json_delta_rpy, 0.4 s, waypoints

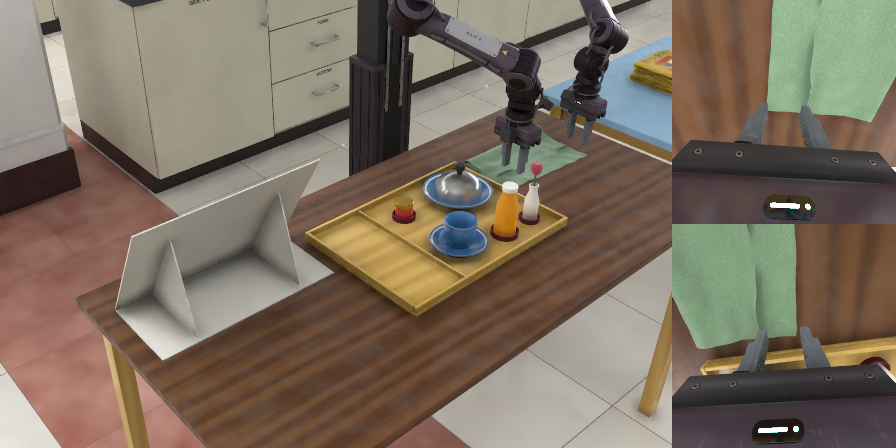R 479 -102 56, 0 0 -100, 100 -7 0, 39. L 496 142 57, 0 0 -100, -100 7 0, 39. Base. Camera 1528 -1578 1062, -63 54 -56, 65 76 -1

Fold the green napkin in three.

{"right": {"position": {"x": -1.5, "y": 3.1, "z": -2.3}, "grip": 0.12}, "left": {"position": {"x": -1.9, "y": -0.7, "z": -3.2}, "grip": 0.12}, "base": {"forward": 0.1, "left": -0.1, "turn_left": 0.0}}
